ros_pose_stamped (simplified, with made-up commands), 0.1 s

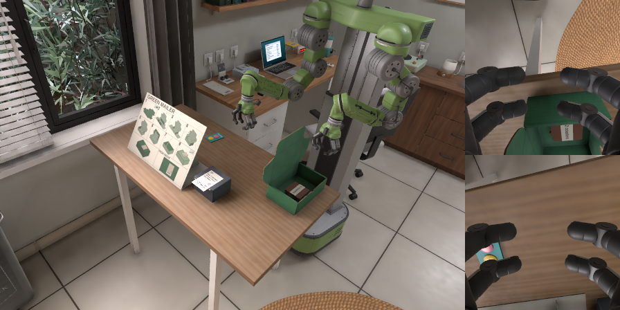R 453 -221 108, 7 1 -100, 0 100 1, 44, tips 19 -30 131, 18 30 130, -18 30 131, -18 -29 130. L 257 150 108, 14 0 -99, 0 100 0, 30, tips 19 23 131, 18 -23 131, -18 -23 131, -18 23 131. Base. Camera 1346 819 953, -50 -62 -60, -81 59 7
right_pose: {position: {x: 0.4534, y: -0.2205, z: 0.1082}, orientation: {x: 0.001, y: 0.999, z: 0.003, w: 0.037}}
right_gripper: {position: 0.0441}
right_thumb: {thumb_x: 0.0186, thumb_y: -0.0302, thumb_z: 0.1307}
right_index: {index_x: 0.0184, index_y: 0.0299, index_z: 0.1304}
right_middle: {middle_x: -0.0184, middle_y: 0.0299, middle_z: 0.1306}
right_ring: {ring_x: -0.0184, ring_y: -0.0294, ring_z: 0.1302}
left_pose: {position: {x: 0.2574, y: 0.1496, z: 0.1079}, orientation: {x: -0.001, y: 0.998, z: 0.000, w: 0.069}}
left_gripper: {position: 0.0297}
left_thumb: {thumb_x: 0.0186, thumb_y: 0.0226, thumb_z: 0.1311}
left_index: {index_x: 0.0184, index_y: -0.0231, index_z: 0.1306}
left_middle: {middle_x: -0.0184, middle_y: -0.0226, middle_z: 0.1308}
left_ring: {ring_x: -0.0184, ring_y: 0.0229, ring_z: 0.1307}
base: {forward: 0.0000, left: 0.0000, turn_left: 0.000}

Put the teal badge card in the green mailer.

right_pose: {position: {x: 0.4827, y: -0.2610, z: 0.1097}, orientation: {x: 0.001, y: 1.000, z: 0.002, w: 0.028}}
right_gripper: {position: 0.0443}
right_thumb: {thumb_x: 0.0186, thumb_y: -0.0307, thumb_z: 0.1310}
right_index: {index_x: 0.0184, index_y: 0.0295, index_z: 0.1304}
right_middle: {middle_x: -0.0184, middle_y: 0.0297, middle_z: 0.1310}
right_ring: {ring_x: -0.0184, ring_y: -0.0297, ring_z: 0.1303}
left_pose: {position: {x: 0.2575, y: 0.1497, z: 0.1077}, orientation: {x: -0.001, y: 0.998, z: 0.000, w: 0.069}}
left_gripper: {position: 0.0299}
left_thumb: {thumb_x: 0.0186, thumb_y: 0.0226, thumb_z: 0.1312}
left_index: {index_x: 0.0184, index_y: -0.0233, index_z: 0.1307}
left_middle: {middle_x: -0.0184, middle_y: -0.0235, middle_z: 0.1307}
left_ring: {ring_x: -0.0184, ring_y: 0.0232, ring_z: 0.1308}
base: {forward: 0.0000, left: -0.0001, turn_left: 0.000}
